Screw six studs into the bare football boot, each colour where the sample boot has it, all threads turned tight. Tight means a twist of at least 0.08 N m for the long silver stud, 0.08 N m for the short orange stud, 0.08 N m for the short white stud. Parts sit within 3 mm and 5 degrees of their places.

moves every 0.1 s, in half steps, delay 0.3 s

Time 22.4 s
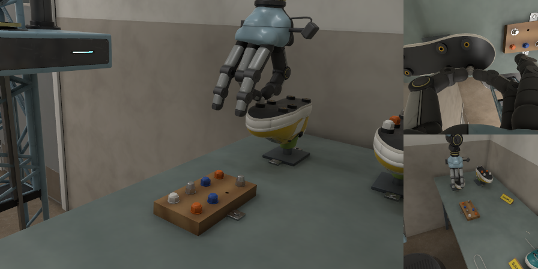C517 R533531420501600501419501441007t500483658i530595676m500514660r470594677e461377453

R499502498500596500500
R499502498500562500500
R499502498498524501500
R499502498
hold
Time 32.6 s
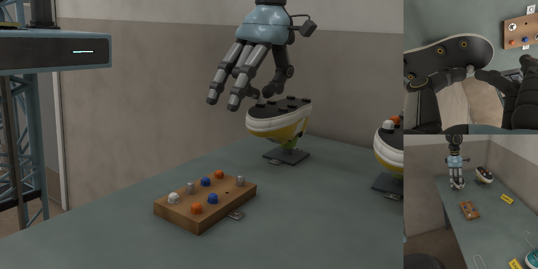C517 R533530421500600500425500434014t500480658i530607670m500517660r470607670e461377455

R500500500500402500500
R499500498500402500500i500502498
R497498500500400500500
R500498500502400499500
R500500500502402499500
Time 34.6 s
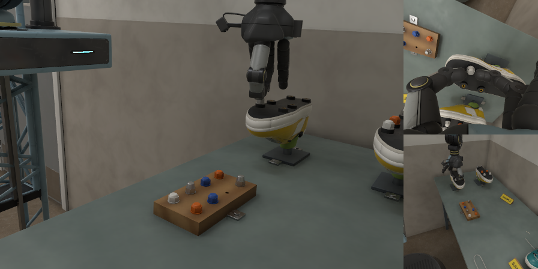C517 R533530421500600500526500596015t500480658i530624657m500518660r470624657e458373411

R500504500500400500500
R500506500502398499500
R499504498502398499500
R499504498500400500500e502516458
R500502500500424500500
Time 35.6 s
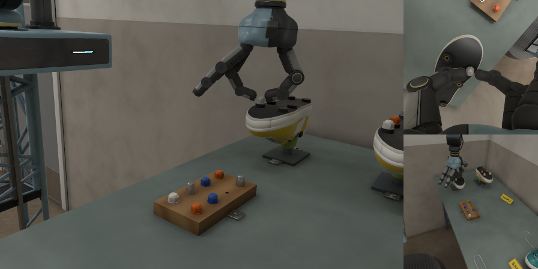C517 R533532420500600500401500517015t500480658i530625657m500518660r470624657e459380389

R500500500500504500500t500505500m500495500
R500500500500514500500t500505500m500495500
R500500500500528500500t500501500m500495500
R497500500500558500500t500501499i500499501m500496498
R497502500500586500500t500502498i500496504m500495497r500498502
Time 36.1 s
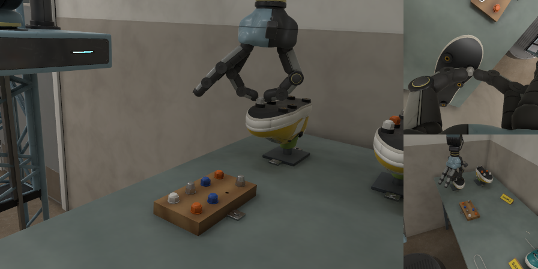C517 R533532420500600500402500519009t500483658i530625657m500515660r470624657e459380389

R500502500500600500500t500504498i500495504m500494497r500497503
R500500500500602500500i500493506r500496503
R500500500500600500500i500494505r500497503
R500500500501600502500t500504498i500495504m500493497r500497502
R499500498501602502500i500495503m500492496r500495504
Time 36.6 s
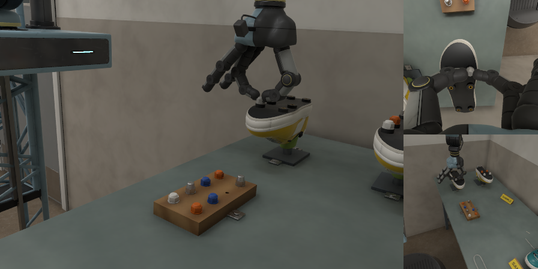C517 R533532420500600500436500577008t500483658i530620660m500514660r470622659e459377397

R499500498500602500500t500505497i500496503r500495504
R499500498500600500500i500496503m500490495r500494505
R499500498500600500500t500506497i500496503
R499500498500600500500i500496503m500489494r500497502
R499500498500602500500t500507496i500497502m500488493r500501499
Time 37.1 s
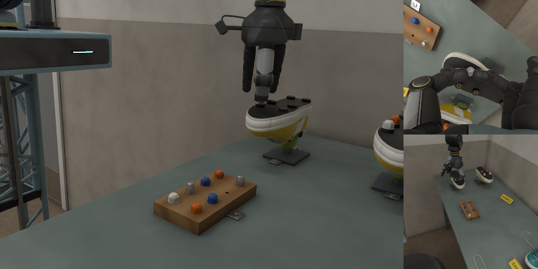C517 R533532421500600500525500597008t500483658i530613666m500514661r470616664e459374409

R498500497501602502500i500497502m500487493r500501499
R498500497501600502500r500497502
R498500497500600500500t500508496i500497502m500486492r500495503
R496500498500600500500t500508495i500497502m500485491r500495503e503500549
R496502498500602500500m500484491r500495503
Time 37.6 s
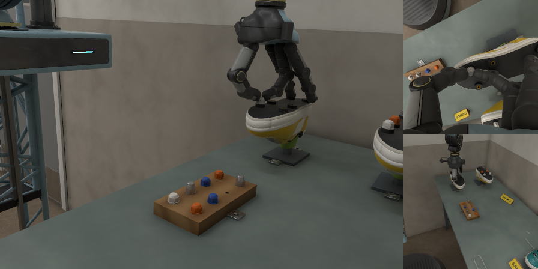C517 R533532421500600501596500528007t500484658i530608670m500514661r470613667e460373422

R496502498500602503500t500509495i500498501m500483490r500494503
R496502498501600502500t500509494i500498501r500494504
R496502498500600500500i500497501m500482489r500494503
R496502498500600500500t500510494i500496502m500481489r500494503
R496502498500602503500i500495502r500496502
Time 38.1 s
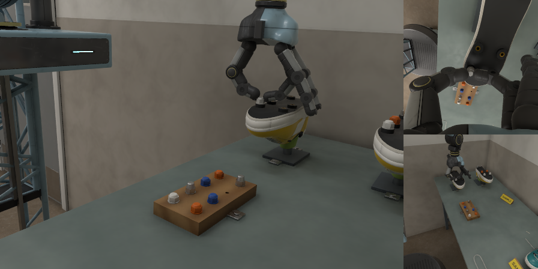C517 R533532421500600500584500446007t500484658i530605672m500514661r470605671e460373432

R494502499500602503500i500495503r500495502
R494502499500600500500i500495502
R494502499500600500500
R496502501500600500500
R496502501500600503500
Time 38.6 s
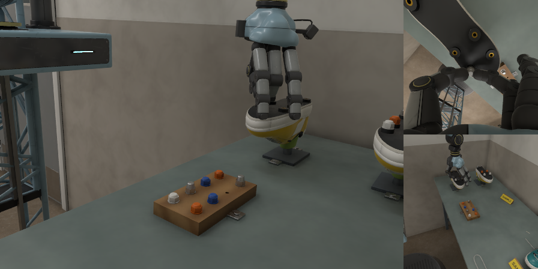C517 R533532420500600500505500400007t500484658i530598675m500514661r470597675e461375443

R496502501500602503500i500499501
R496502501500602503500e505520557
R496502501500598500500
R497502502500586500500
R497502502500572500500
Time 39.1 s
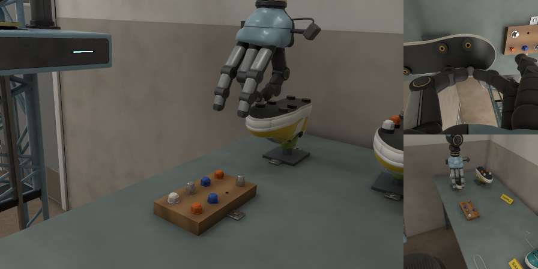C517 R533532420500600500422500438007t500484659i530595676m500514661r470595676e462378455

R498502501500554503500
R498504501500540503500
R499504498500522500500
R500500500500500500500
hold
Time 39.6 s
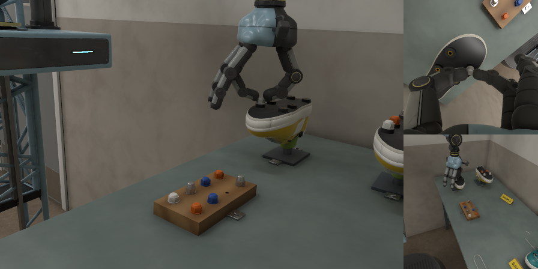C517 R533531421500600500400500500008t500483659i530595677m500514661r470595676e462382466

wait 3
Rm500482489r500499500
Rt500506497m500491495
Rt500499500m500499500r500501500
R500498500m500501500r500501500
R500496500t500499500
R499494498t500498500m500502500
R499492498t500497500i500509496m500503500r500508496
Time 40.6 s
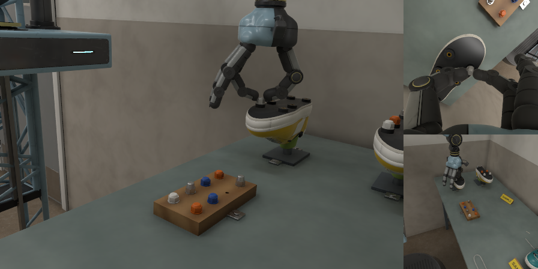C517 R533531421500600500400500503009t500482659i530595677m500514661r470595676e462382467

R498486497t500495499i500517491m500506499r500517491
R494482492500498500500t500494499i500521487m500507499r500517490
R480484475500494500500i500517488r500516489
R467488455500490500500i500513489r500514490
R452496436500488500500t500499500i500509493r500511492
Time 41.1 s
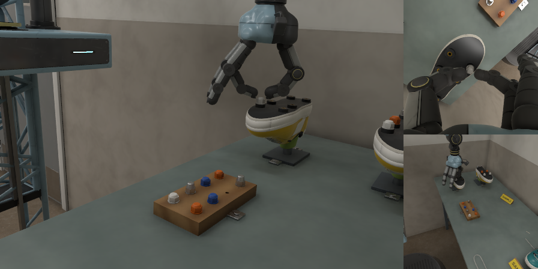C517 R533529420500600500400500503017t500479659i530606671m500519661r470607670e460381466

R446504428500486500500i500506495
R443516425500488500500r500502498
R444526427498488501500r500501499
R444536430498488501500r500503497
R448542431500488500500
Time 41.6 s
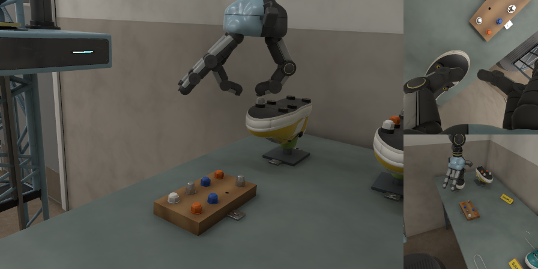C517 R523527408500600500400500494024t500475658i530624658m500523660r470624658e458376457

R448544431500488500500
R448542431498488501500
R447542433498488501500
R448544431500488500500
R449546433500488500500
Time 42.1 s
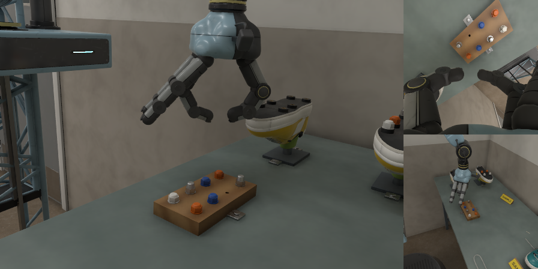C517 R509537389500600500402500482025t500475658i530624657m500523660r470622659e462376442

R453544438500490500500
R465544456500492500500
R479542473498492501500
R491530489
R497516500
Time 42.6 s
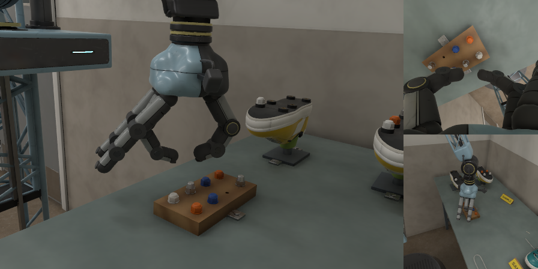C517 R495549372500600500404500471025t500475658i530624657m500523660r470622659e468379422

R500506500
R500502500
hold
hold
R499514498t500502500m500498500r500502498
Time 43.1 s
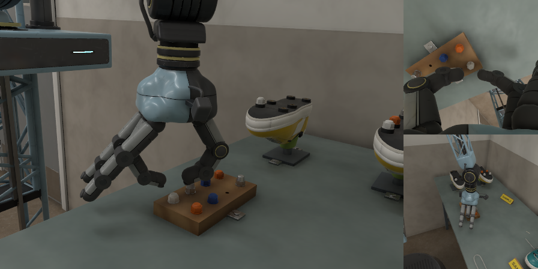C517 R492556368499600500405499468025t500475658i530624657m500523660r470622659e472383415

R499528498t500501499m500498499
R499530498t500504498i500497503m500494497r500500499
R497522500t500502500i500500499m500498500r500503497
R498510501t500502499i500499501m500496499r500503498
Rt500499501i500501499m500501502r500505495
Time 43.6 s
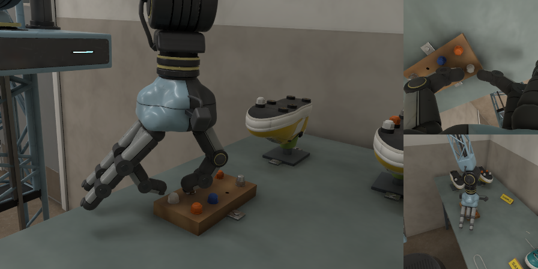C517 R492560368499600500405499468022t500476658i530624657m500521660r470621660e474385413

R500500500t500501500m500498500r500504496
Rt500500501i500503497m500501501
Rt500501500m500499500
Rt500505500m500496500
Rm500495500
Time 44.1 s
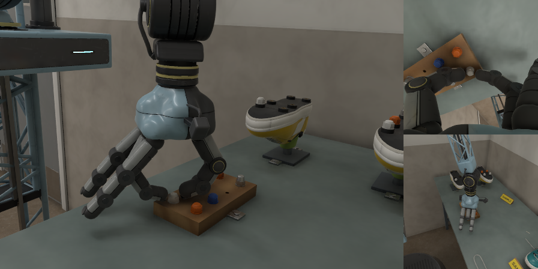C517 R492562368499600500405499468017t500478658i530622659m500518660r470624657e475386410

Rt500505500m500495500
Rt500504500m500495500
Rt500499499m500499499
Rt500501498i500501499m500496497r500496504
Ri500496503r500493506
Rt500503499i500494505m500496499
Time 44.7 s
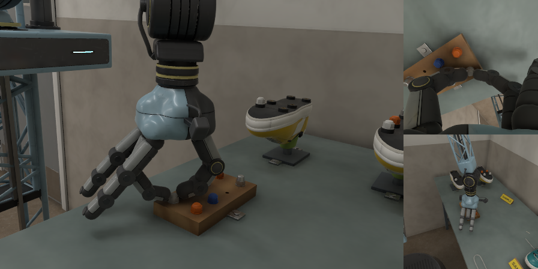C517 R492562368500600500405499468009t500482658i530621660m500514660r470624657e475386410

Ri500494504m500496499r500492506
Ri500497502r500492506
Ri500498501r500492506
R500500500i500501499r500492505
R500496500r500493504
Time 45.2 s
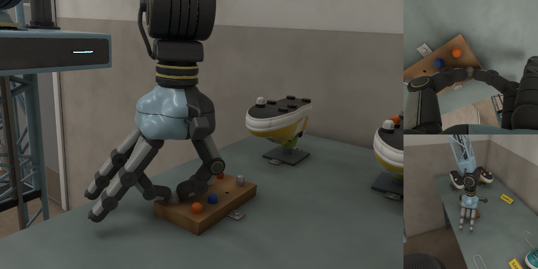C517 R492562368500600500405499468008t500482657i530614666m500513659r470617663e475386410

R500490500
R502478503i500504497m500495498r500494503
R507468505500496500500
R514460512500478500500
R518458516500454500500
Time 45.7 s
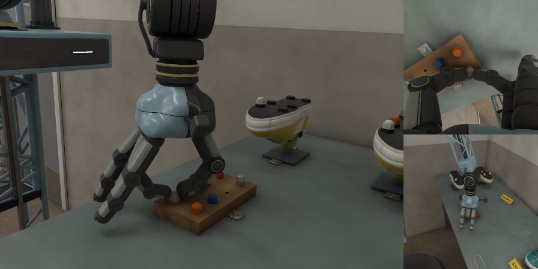C517 R492560368500600500405499468008t500482658i530607671m500513660r470605671e474385412

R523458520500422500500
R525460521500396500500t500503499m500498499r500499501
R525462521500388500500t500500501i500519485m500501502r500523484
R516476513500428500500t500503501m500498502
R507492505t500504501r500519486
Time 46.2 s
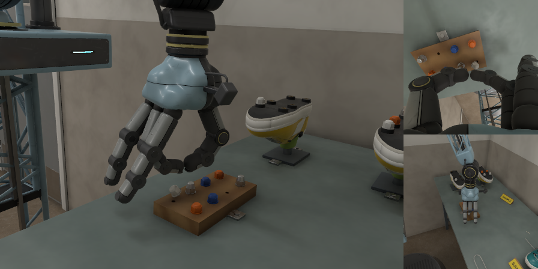C517 R496551371500600500421500438001t500484657i530606672m500509658r470601673e468379417

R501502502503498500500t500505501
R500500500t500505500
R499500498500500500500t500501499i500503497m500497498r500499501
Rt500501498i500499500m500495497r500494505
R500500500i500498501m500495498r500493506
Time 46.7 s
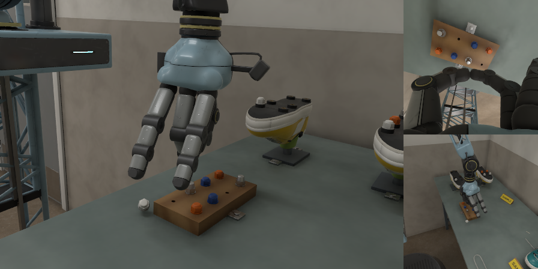C517 R500546374500600500464500407000t500488658i530621660m500508661r470624657e462375415

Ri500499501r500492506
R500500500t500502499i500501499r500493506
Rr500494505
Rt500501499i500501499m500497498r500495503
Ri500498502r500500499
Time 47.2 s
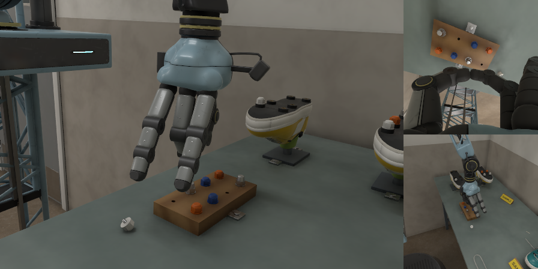C517 R500546374500600500464500407000t500488658i530615665m500507660r470618663e462375416

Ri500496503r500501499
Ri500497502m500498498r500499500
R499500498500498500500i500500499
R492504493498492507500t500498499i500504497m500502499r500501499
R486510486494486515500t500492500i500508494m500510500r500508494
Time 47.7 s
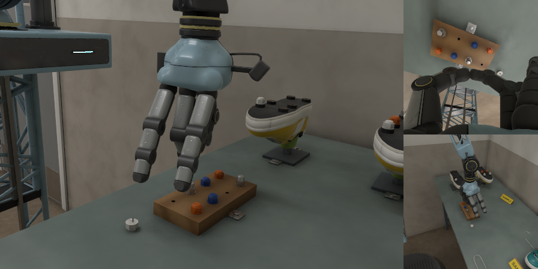C517 R500546374500600500464500407000t500487658i530615665m500507660r470613666e462375416

R481518479491478525500t500487502i500509493m500516501r500510493
R473524473489472532500t500488501i500507494m500515501r500509493
R472526468489470534500r500506495
R470524468490468536500m500504500r500505496
R470524468494468538500t500499500m500501500
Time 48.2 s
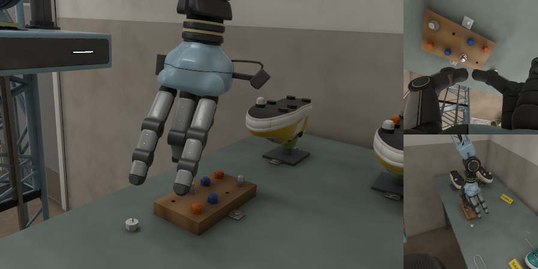C517 R497548371490599496474494404011t500481658i530621661m500515660r470617663e468379419

R471526467495470539500
R471526467497472541500m500499500
R471524467497472538500
R477526477498480527500
R484526487500490513500
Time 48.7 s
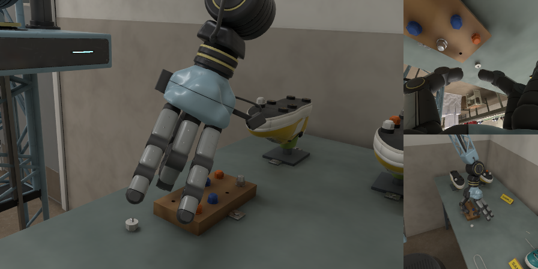C517 R488554362461591483506484401027t500474658i530625657m500524660r470625657e484394429

R491522495
R493516498498500501500
R497508500
hold
hold
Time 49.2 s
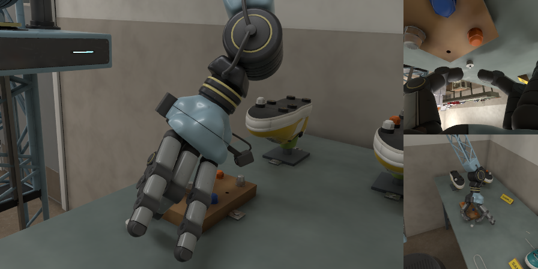C517 R483560357447581476523487404026t500474658i530625657m500523660r470625657e495407431

hold
R493512498t500502500m500498500
R486524496t500501499i500499501m500498499r500499501
R485526494t500503499i500496503m500495498r500496504
R488518494t500500499i500499500m500499500r500500501
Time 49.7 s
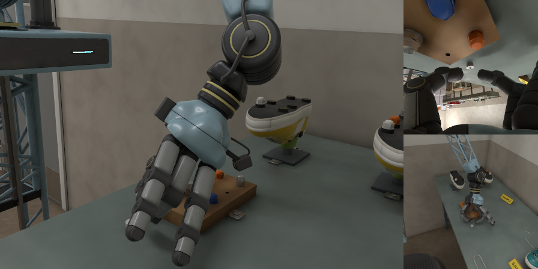C517 R482561357447581476523486404026t500474658i530625657m500523660r470625657e495408431

Rt500502499i500499501m500497499r500499501
Rt500501500i500503498m500502501r500501498
R500500500
Rm500502501r500504496
Rt500501500m500499500r500504496
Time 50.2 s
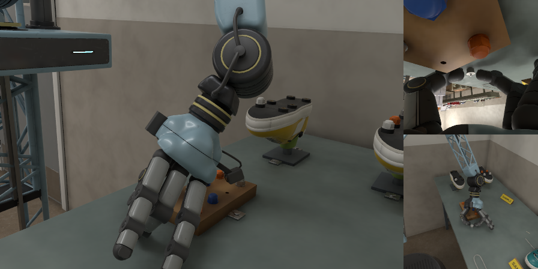C517 R479566356447581476523486404021t500476657i530623658m500520659r470623658e498411430

Rt500505500m500495500
hold
Rm500495500
Rt500503500m500495500
Rt500503500m500495500
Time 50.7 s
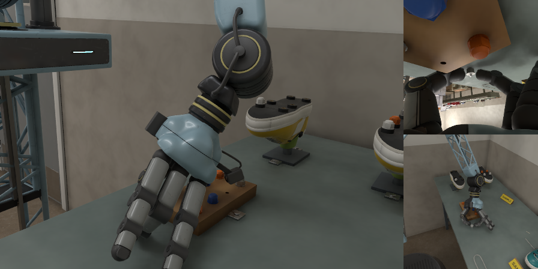C517 R479567356447581476523486404017t500478657i530624657m500519660r470620661e498411430

Rt500503500m500495500
Rt500500499m500498498r500504496
Ri500497503m500497498r500501499
Ri500495504r500499500
Rt500502499i500494505m500496498
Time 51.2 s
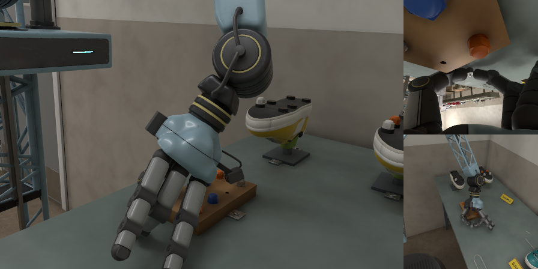C517 R479566356447581476523486404010t500481658i530624657m500514661r470620661e498411430

Rr500501499
R500498500i500495504m500497499r500503498
R505490503
R513478507
R523466510
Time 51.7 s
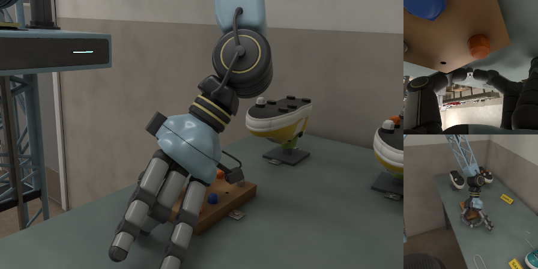C517 R479566356447581476523486404010t500481657i530618663m500514660r470614666e498411430

R527460512502498499500
R526464513511494494500
R521472514523488490500
R514484512533482481500e450440437
R510494513541478475500e448444429
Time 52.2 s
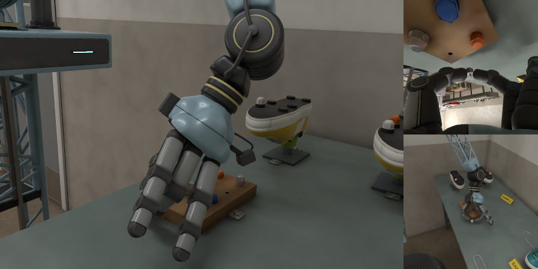C517 R484559358448582476524487404010t500481657i530615665m500514660r470617664e494406432

R507498512542476472500e448452421
R507498509540476470500e447458417
R507498509539476469500e449464413
R507500509536476469500e450472415
R507502509534476468500e453480415
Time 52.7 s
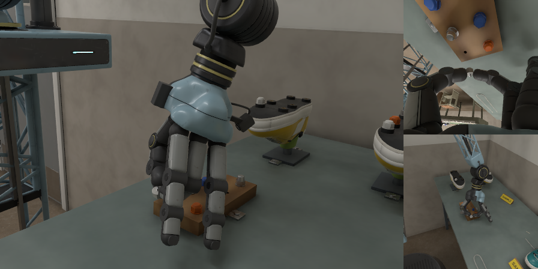C517 R488557362467594496542511410010t500481657i530615665m500514660r470617664e482392417

R507502509532476467500e455486418
R505500509529476466500e458492421
R505500509528478465500t500502500i500499501m500496498r500500499e462498423
R507502509527478463500e470506427
R506504511527478463500e477514429
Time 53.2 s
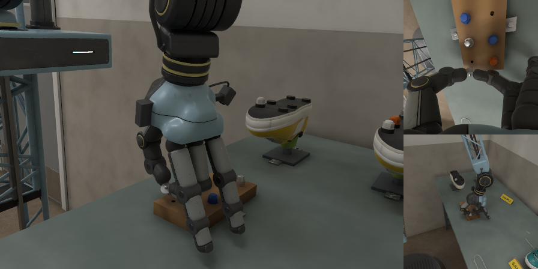C517 R491557366493597522566521428010t500481657i530615665m500514660r470617664e471386397

R506504511526480462500i500502498r500503498e486522434
R506504511523480459500e490528436
R506506511524480456500e485536423
R507506509522480454500e476542409
R506510508519484459500
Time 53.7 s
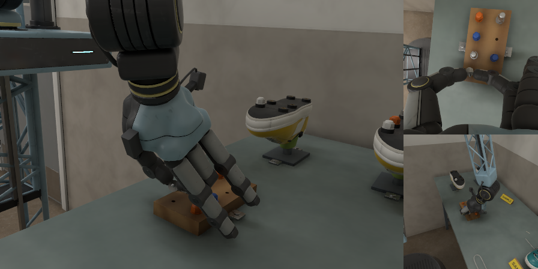C517 R493557369517588544584510448010t500481658i530614666m500514660r470613667e464388379

R505516509515488470500
R502520506508494484500
R501518502
R498512501502502499500
R498510501
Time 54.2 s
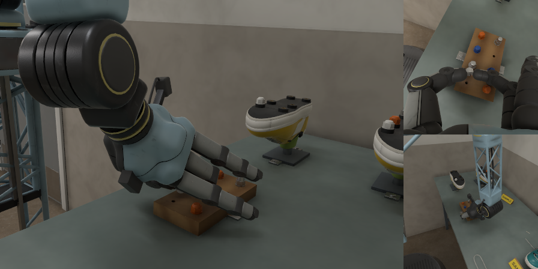C517 R496559372535571561592488461010t500481658i530612668m500514660r470616664e460398360

hold
hold
hold
R500500500500500500500
hold
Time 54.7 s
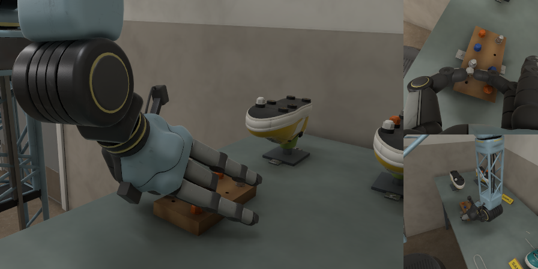C517 R496561372536570561591487461010t500481658i530612668m500515660r470616664e460401356

hold
hold
hold
hold
Rt500501500i500503498m500498499
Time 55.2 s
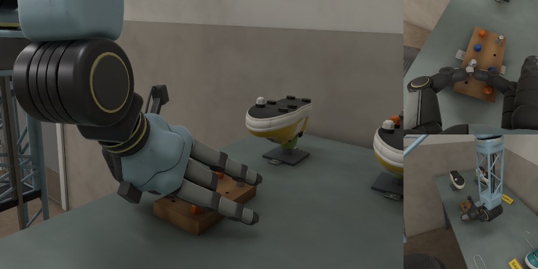C517 R496561372536570561591487461010t500481658i530612668m500514660r470616664e460401356

Rt500500499i500501500m500499500
Rt500499500m500501500
hold
Rt500498500m500502500
Rt500497500i500502499m500504500r500502498
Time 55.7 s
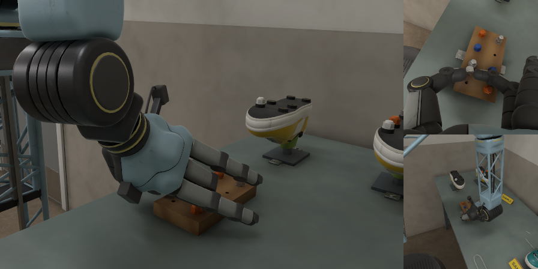C517 R496561372536570561591487461010t500481658i530612667m500515661r470616664e460401356

Rt500494500i500508494m500507500r500505496
Rt500494500i500509493m500507499r500506495
Rt500496500i500508493r500508493
Ri500506495
Rm500501500
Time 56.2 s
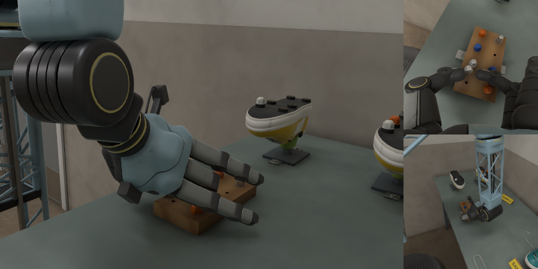C517 R496561372536570561591487461020t500477658i530617664m500520661r470617664e460401356

Ri500505496r500504496
Ri500503497
hold
Rr500503497
hold
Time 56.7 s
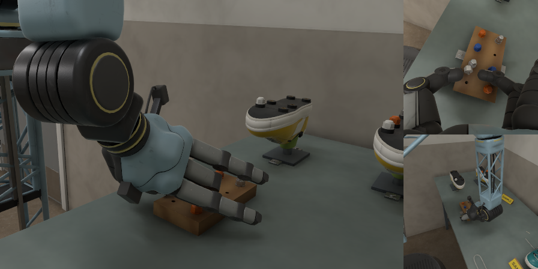C517 R496561372536570561591487461026t500474658i530624658m500523660r470621660e460401356

R500496500
R500492503r500503497
R500486503498500504500
R501478504493502508500
R504478505486504518500r500503497e497454554
R505482506476508531500e493444569
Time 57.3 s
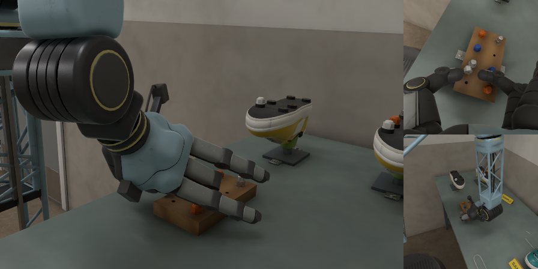C517 R496561372536570561591487461026t500474658i530625657m500523660r470620661e459400357

R508488507470510539500r500503497e497444579
R508490507469510538500r500503497e505452580
R509492505469510535500r500503497e515464583
R508494504469510532500r500503497e524474585
R507494505471510528500r500504496e529482584
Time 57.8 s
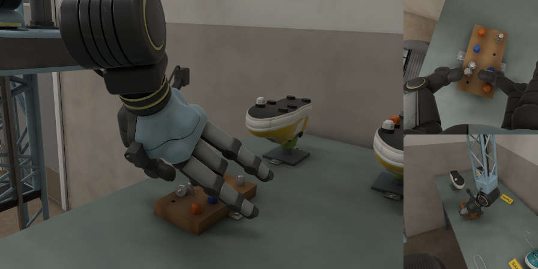C517 R496556373523585548590500457026t500474658i530625657m500523660r470618663e458389371

R507494505473510524500e532488582
R507496505475510523500r500506495e536496584
R505498506474508526500e538502587
R505498506473508524500e540508589
R507498505472510522500r500505496e540512589
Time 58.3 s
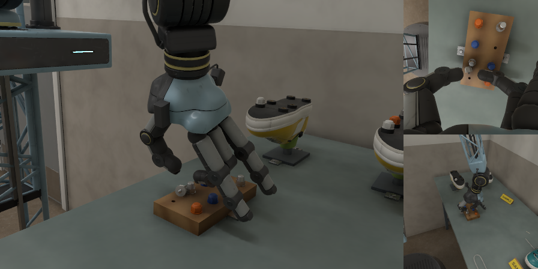C517 R497555373502597523583511446026t500474658i530625657m500523660r470615665e464382392

R504498505472510522500r500505496e541518587
R504498505472508522500r500505496e542524589
R505498506469510525500r500504496e542530592
R505498506467510526500r500503497e544538590
R508498507463510527500e547546591
